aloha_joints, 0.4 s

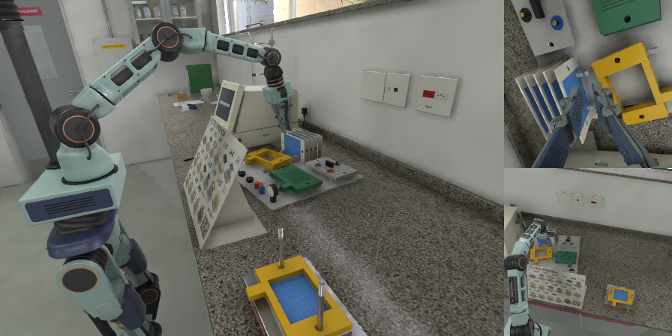R joints -22 53 -25 57 25 60 80, 730 138 182, 24 7 -97, -96 -14 -25, 17. Torso joints 450. Base. Camera 268 -865 498, 27 87 -41, 95 -32 -7
[-0.392, 0.917, -0.436, 1.003, 0.431, 1.041, 1.400, 0.12, 0.450, 0.000, 0.000, 0.000]

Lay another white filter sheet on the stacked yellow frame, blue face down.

[-0.472, 1.049, -0.443, 0.863, 0.427, 0.923, 1.517, 0.12, 0.450, 0.000, 0.000, 0.000]
